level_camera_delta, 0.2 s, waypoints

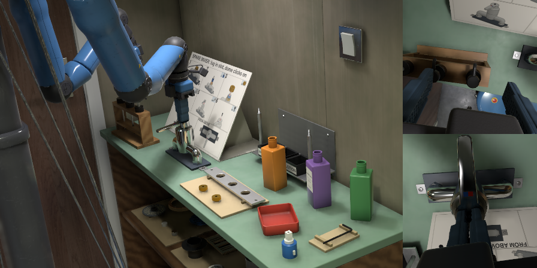R -127 654 1914, 0 100 0, -57 0 82, 7. L -278 563 2098, 16 97 19, 47 10 -88, 94. Base. Camera 801, -4 35 94, 99 10 0

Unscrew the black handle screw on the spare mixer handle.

R499502500500500501515 L500500500 B500500500
